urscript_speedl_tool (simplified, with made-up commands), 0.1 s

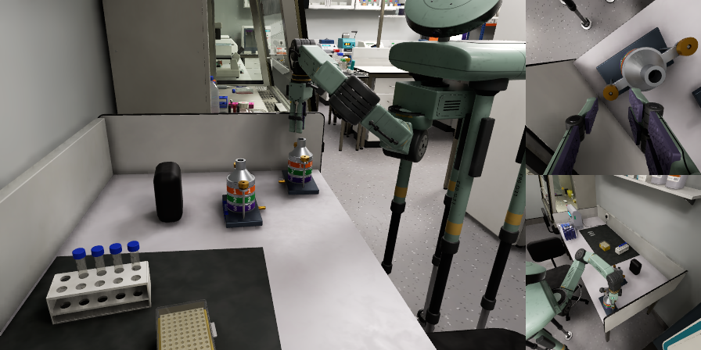R 128 321 1239, 0 100 0, -48 0 -88, 40. Base. Camera 1312, 0 38 93, 100 -1 0

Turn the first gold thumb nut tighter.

speedl(in_tool([0.018, 0.055, -0.047, -0.02, 0.00, -1.93]), a=5)
rq_move(169)
set_base([0.000, 0.000, 0.00])
